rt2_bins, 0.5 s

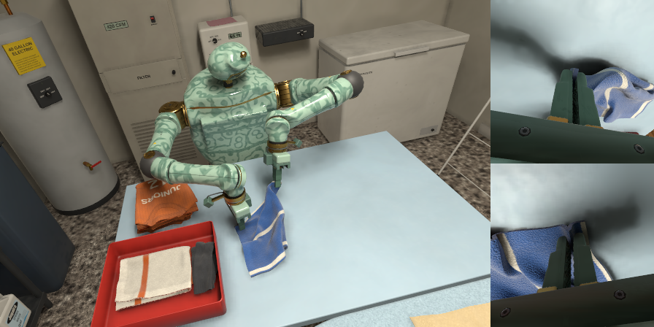R 604 -69 819, 0 0 -100, -97 -23 -1, 5. L 514 85 887, 26 -14 -96, 96 15 23, 3. Base. Camera 1301 -85 1584, -80 7 -60, 18 98 -12

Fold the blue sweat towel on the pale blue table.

0 119 128 156 129 117 122 239 129 136 146 133 123 125 255 128 128 128
